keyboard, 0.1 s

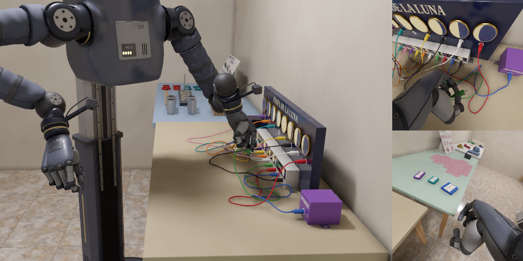R -267 419 862, 34 94 4, 10 1 -100, 10, tips 17 29 106, 17 65 108, 6 43 74, -10 40 66, -21 39 59. L 164 424 1147, -5 86 -50, -64 -41 -65, 0, tips 18 -36 106, 18 -57 109, 7 -45 63, -10 -43 56, -22 -42 51. Base. Camera 558, 1 30 96, 100 -2 0

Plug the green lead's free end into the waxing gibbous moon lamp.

R> x1 L> d5 r1 w22 k2 q5 j1 x1
